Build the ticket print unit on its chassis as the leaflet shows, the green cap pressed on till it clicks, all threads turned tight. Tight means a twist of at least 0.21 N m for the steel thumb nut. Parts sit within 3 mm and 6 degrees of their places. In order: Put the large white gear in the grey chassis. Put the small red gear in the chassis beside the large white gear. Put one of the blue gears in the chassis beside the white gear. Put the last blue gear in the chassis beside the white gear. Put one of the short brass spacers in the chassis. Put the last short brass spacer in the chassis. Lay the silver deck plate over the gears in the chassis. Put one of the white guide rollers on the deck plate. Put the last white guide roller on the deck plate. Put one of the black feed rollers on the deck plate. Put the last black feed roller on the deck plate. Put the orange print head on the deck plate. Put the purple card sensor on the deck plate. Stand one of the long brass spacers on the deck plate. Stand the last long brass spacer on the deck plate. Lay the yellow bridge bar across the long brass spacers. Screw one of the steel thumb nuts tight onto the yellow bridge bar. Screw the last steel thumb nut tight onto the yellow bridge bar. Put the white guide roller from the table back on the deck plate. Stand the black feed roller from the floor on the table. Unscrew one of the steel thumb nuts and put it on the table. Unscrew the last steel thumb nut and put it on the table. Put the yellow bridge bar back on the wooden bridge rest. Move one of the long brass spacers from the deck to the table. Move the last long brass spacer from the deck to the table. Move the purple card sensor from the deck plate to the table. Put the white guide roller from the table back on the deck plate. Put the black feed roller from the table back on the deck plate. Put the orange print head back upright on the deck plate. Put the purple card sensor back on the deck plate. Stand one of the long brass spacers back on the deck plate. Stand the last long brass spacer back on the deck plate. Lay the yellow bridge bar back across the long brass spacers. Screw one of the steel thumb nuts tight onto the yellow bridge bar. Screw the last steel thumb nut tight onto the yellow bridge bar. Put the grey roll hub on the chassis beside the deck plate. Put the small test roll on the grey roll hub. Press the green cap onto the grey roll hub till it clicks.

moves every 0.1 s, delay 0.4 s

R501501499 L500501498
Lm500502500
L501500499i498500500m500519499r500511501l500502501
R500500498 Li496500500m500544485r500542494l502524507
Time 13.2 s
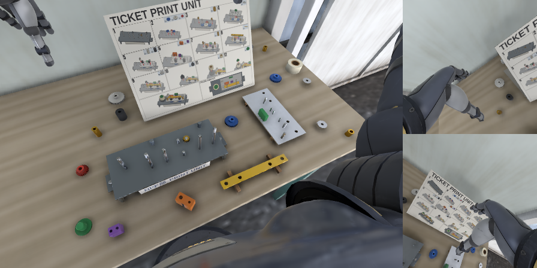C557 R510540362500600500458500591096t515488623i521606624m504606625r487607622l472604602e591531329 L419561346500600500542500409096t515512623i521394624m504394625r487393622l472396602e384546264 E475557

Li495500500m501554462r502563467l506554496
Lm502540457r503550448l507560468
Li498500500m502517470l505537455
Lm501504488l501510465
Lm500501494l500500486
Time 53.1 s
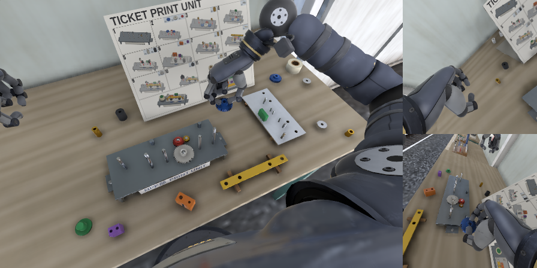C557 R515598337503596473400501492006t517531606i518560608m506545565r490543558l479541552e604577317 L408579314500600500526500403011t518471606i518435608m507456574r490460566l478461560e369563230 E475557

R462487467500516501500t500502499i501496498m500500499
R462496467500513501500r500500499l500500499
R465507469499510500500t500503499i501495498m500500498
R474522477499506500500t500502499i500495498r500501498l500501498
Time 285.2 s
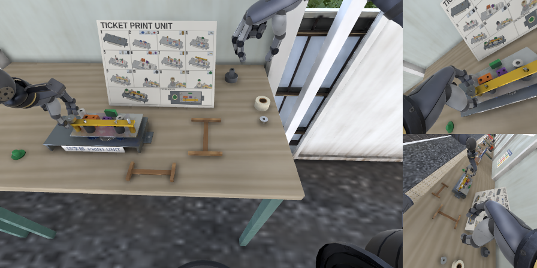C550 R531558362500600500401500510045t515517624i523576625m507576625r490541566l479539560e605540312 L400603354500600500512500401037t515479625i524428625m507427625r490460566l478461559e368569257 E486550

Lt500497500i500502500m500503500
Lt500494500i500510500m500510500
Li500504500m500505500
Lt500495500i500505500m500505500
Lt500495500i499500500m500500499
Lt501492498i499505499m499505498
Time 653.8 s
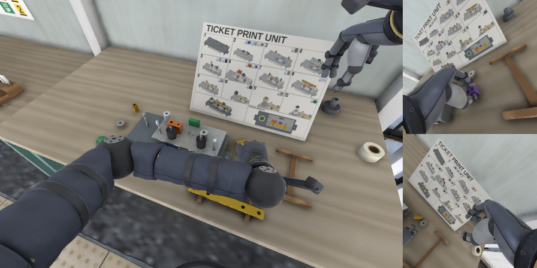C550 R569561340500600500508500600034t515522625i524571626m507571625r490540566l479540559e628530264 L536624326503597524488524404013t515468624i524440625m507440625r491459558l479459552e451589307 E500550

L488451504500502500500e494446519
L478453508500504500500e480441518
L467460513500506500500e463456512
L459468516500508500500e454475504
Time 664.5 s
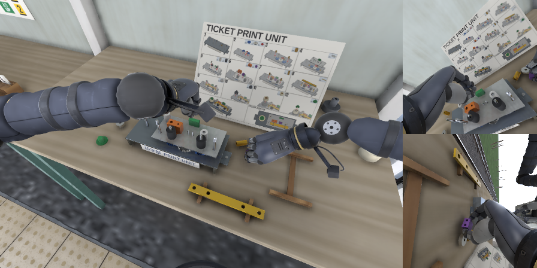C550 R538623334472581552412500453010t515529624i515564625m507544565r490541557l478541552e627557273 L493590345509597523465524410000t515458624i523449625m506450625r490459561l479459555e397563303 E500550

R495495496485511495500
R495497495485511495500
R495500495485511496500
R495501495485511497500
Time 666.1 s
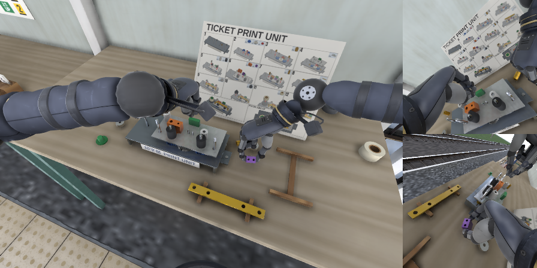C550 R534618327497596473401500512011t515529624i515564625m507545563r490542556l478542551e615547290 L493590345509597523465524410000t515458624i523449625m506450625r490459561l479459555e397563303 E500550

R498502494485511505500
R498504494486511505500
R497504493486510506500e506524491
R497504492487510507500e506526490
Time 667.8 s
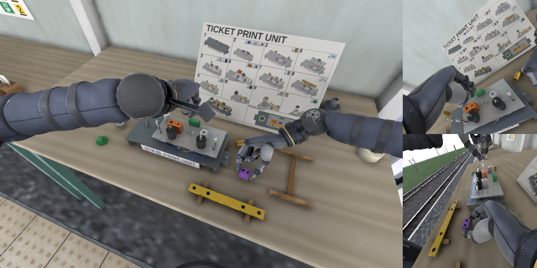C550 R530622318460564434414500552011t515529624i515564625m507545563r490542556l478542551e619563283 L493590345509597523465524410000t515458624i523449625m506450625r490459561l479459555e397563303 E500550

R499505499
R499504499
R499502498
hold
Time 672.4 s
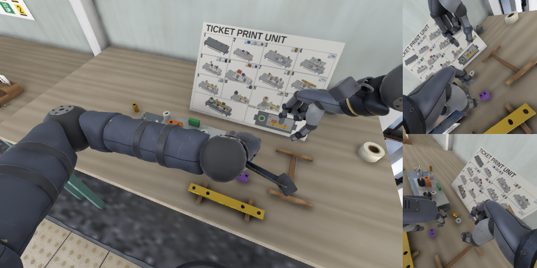C550 R553588330475597494477500597024t515520624i515574626m507544574r490540566l479539560e632543257 L528612317505599509449511415037t515479624i524427626m506427625r490460566l479461560e432574313 E500550

R523486513500511491500
R519494511500507494500
R512502506
R506505502
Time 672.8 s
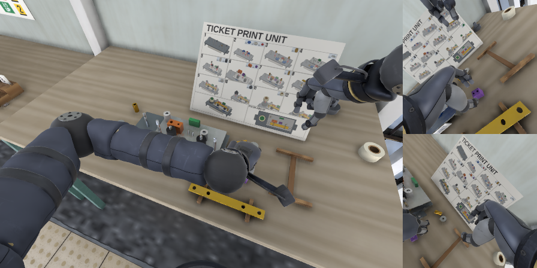C550 R560582334491600500498500600024t515520624i515574626m507544574r490540566l479539560e631538262 L529618316506599509449511415037t515479624i524427626m506427625r490460566l479461560e433577312 E500550

hold
hold
hold
hold
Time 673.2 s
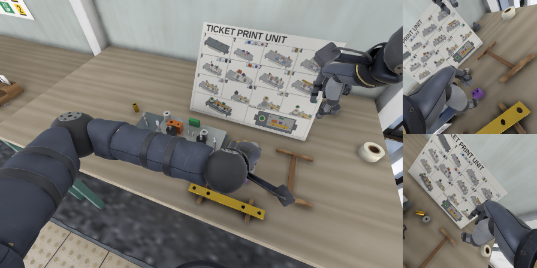C550 R569579339500600500509500600024t515520624i515574626m507544574r490540566l479539560e630536263 L529618316506599509449511415037t515479624i524427626m506427625r490460566l479461560e433577312 E500550

L499507499500501500500t500495500i499505500m500504500
L500513500t500494500i499506500m500505500
L500515500i500506500m500505500
L500513499500500500500t500495500i500506500m500505500
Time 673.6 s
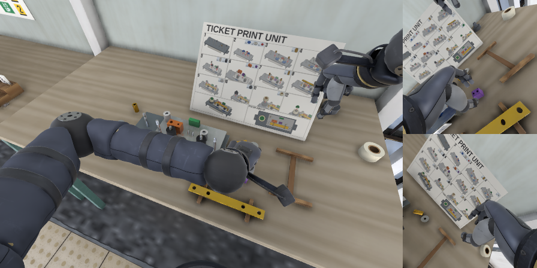C550 R570580339500600500508500600024t515520624i515574626m507544574r490540566l479539560e630537263 L529618316506599509449511415037t515479624i524427626m506427625r490460566l479461560e433577312 E500550

L499508498t500496500i500506500m500505500
Lt500496500i500506500m500505500
Lt500496500i500506500m500505500
Lt500496500i500506500m500505500
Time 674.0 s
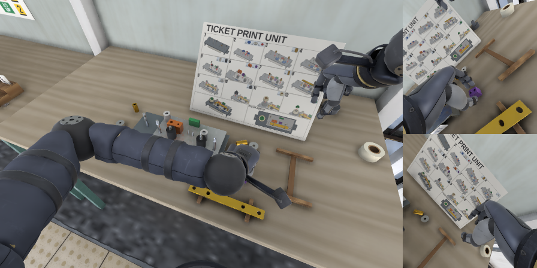C550 R569580339500600500508500600024t515520624i515574626m507544574r490540566l479539560e630537263 L529622317506599509448511415027t515474624i523433626m506432625r490460566l479461560e433579311 E500550

Lt500500499i500501500m500505500
Lt501494498i499503498m500502498
Lt501485496i499506497m500504497r500500498l500499498
Lt502478493i498510496m499507496r500500497l501500497
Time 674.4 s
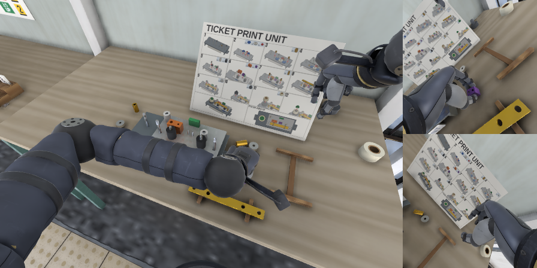C550 R569580339500600500508500600024t515520624i515574626m507544574r490540566l479539560e630537263 L529624316505599509448510415016t515470625i524440626m506438626r490460566l479461560e433580311 E500550

L499500499t502479493l501499497
L499495499i498511496m499509496r500500497l501499497
L499490499r500500497
L499489498l500500498
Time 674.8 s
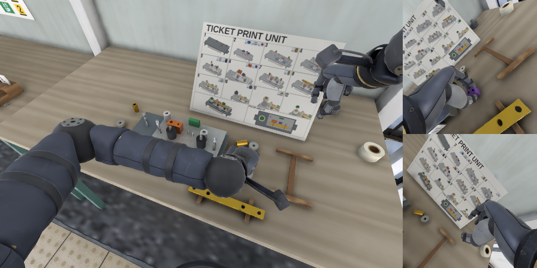C550 R569580339500600500508500600024t515520624i515574626m507544574r490540566l479539560e630537263 L529624316505599509448510415014t515470624i524441625m506440625r490460565l478461559e433580311 E500550

L499491498r500499497l500500498
L499494499
Lr500499497l500499498
hold
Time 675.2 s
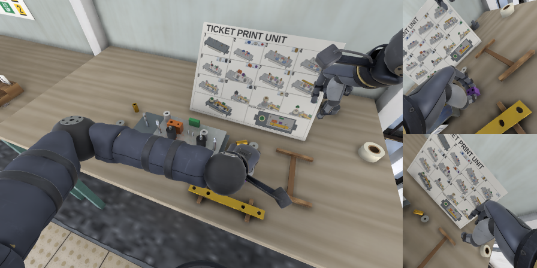C550 R569580339500600500508500600024t515520624i515574626m507544574r490540566l479539560e630537263 L529621317505599509448510415013t515468624i524441625m506440625r490460561l479460555e433579311 E500550

hold
L499492498r500499499l500499499
L498480499e507486505
L495467502500499500500e504478507
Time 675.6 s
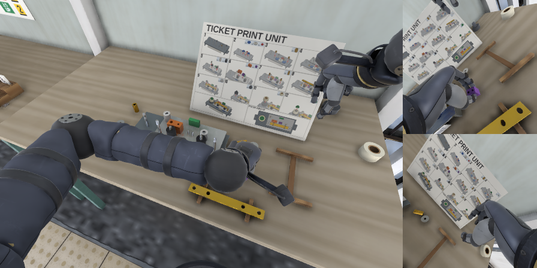C550 R569580339500600500508500600024t515520624i515574626m507544574r490540566l479539560e630537263 L529619317505599509448510415013t515468624i524441625m506440625r490459558l478459553e433578312 E500550

L490460506500498500500e501475506
L482458512500496500500
L475460518499495501500
L469466523499494501500
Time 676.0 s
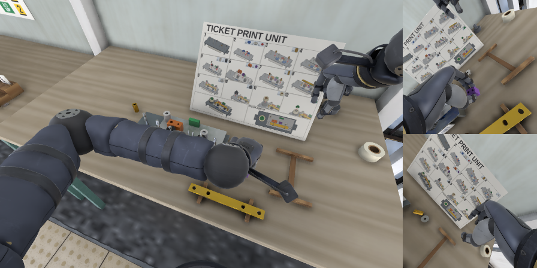C550 R569580339500600500508500600024t515520624i515574626m507544574r490540566l479539560e630537263 L529613317505599509448510415013t515468624i524441625m506440625r490458557l478458551e433575313 E500550

L465472526499493500500
L462476528499493500500
L461479529499493500500
L461483530499493500500e475488493
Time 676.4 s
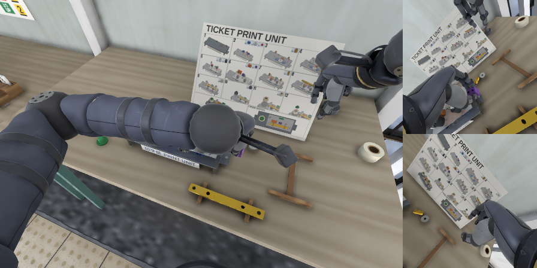C550 R569580339500600500508500600024t515520624i515574626m507544574r490540566l479539560e630537263 L522598322504600508453510412013t515468624i524441625m506440625r490458556l478458551e428566314 E500550

L461489530499493500500
L465506526500495501500
L471525521
L483538512500499500500
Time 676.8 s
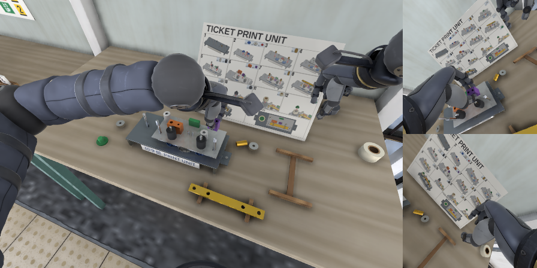C550 R569580339500600500508500600024t515520624i515574626m507544574r490540566l479539560e630537263 L505586335503600507463508407013t515468624i524441625m506440625r490458556l478458551e415561312 E500550

L492541504
L498534499
L499523498
L500512498
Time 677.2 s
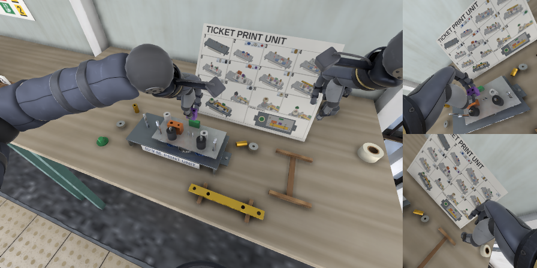C550 R570581339500600500508500600024t515520624i515574626m507544574r490540566l479539560e630537263 L492591346502600506468507405013t515468624i524441625m506440625r490458556l478458551e403562306 E500550

L499504499
hold
hold
L498503499
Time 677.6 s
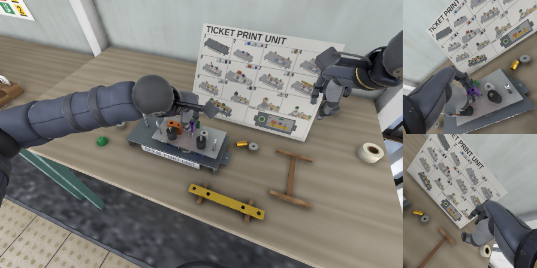C550 R570581339500600500508500600024t515520624i515574626m507544574r490540566l479539560e630537263 L491603347503600506469507405013t515468624i524441625m506440625r490458556l478458551e401570304 E500550

L498507499t502480493m500508497r500499499
L498508498
L499507499
L499507499
L499508499
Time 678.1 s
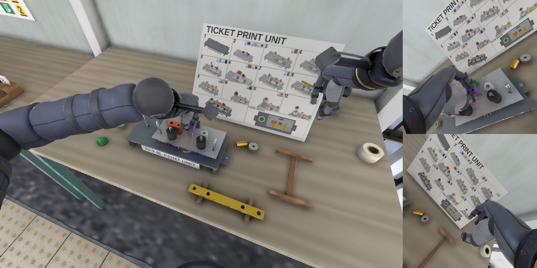C550 R569581339500600500508500600024t515520624i515574626m507544574r490540566l479539560e630537263 L491604347503600506469507405013t515468624i524441625m506440625r490458556l478458551e400570303 E500550

L499509498e508501505
L499508498
L498505499
hold
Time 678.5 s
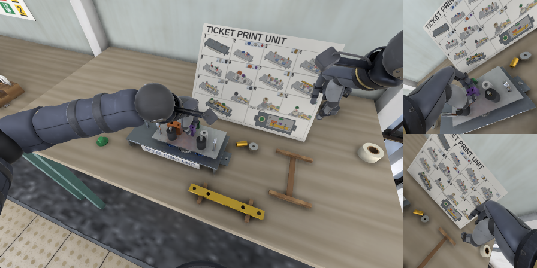C550 R569581339500600500508500600024t515520624i515574626m507544574r490540566l479539560e630537263 L491607347503600506469507405013t515468624i524441625m506440625r490457556l478458551e400572303 E500550

hold
hold
L499500499t501490497i499506498m500504498
L499499499t500501500i500501500m500501500
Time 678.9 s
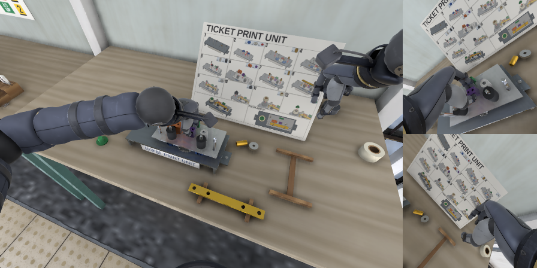C550 R569580339500600500508500600024t515520624i515574626m507544574r490540566l479539560e630537263 L491609347503600506469507405013t515468624i524441625m506440625r490457556l478458551e400572303 E500550

Lt500501500i500498500m500498500
Lt500502500i500497500m500497500
Lt500503500i500496500m500496500
Lt500504500i500494500m500495500r500501502l500501501
Lt501502500r500503503l501503503
Lr500502506l500501503
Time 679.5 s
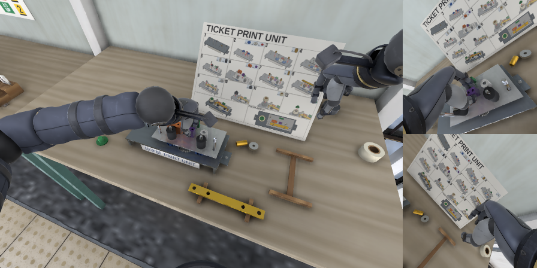C550 R569580339500600500508500600024t515520624i515574626m507544574r490540566l479539560e630537263 L491609347503600506469507405016t514470624i524440626m506439625r490457556l478458551e400572303 E500550

L499499499t500503500i500496500m500497500r500501504l501501506
L499490499t500506500i500494500m500494500
L498479499r500500502l501501504
L492466504r500500502
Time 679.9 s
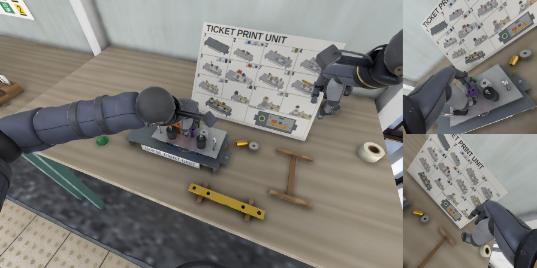C550 R569580339500600500508500600024t515520624i515574626m507544574r490540566l479539560e630537263 L491609347503600506469507405025t514474624i524434625m506433625r490459558l478459553e400572303 E500550

L483461510499499500500r500500502
L470470520r500500502
L460487529499498501500r500500502
L455502533498498501500r500500502e487496492
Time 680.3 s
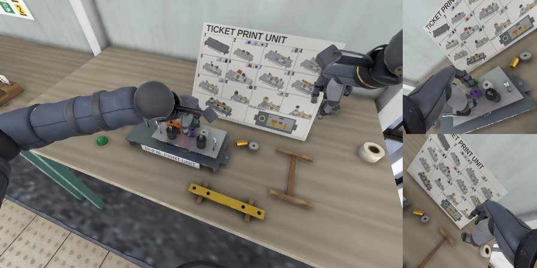C550 R570580339500600500508500600024t515520624i515574626m507544574r490540566l479539560e630537263 L491604347503600507469507405035t515478624i524428625m506428625r490460562l479461558e400570303 E500550

L455510533e489499492
L455514533499498500500e491501493
L455515533499498500500
L455515533499498501500
